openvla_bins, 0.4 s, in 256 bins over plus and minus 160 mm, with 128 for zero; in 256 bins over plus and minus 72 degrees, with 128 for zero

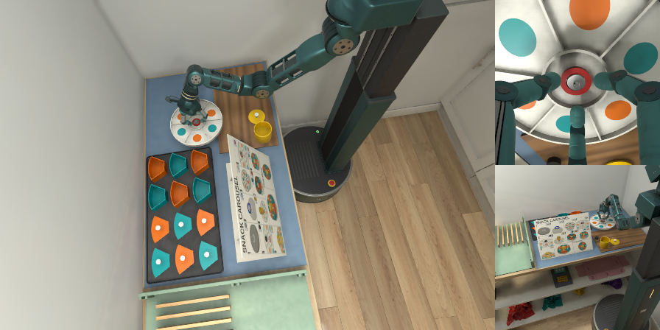R -236 -210 1235, 5 36 93, 70 -68 22, 43, tips 0 -30 153, 26 15 152, -26 15 153. Base. Camera 1117, -6 -37 -93

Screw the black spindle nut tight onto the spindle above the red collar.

178 148 105 128 127 125 74 128 128 128 128 128 128 128 128 128 128 128 128
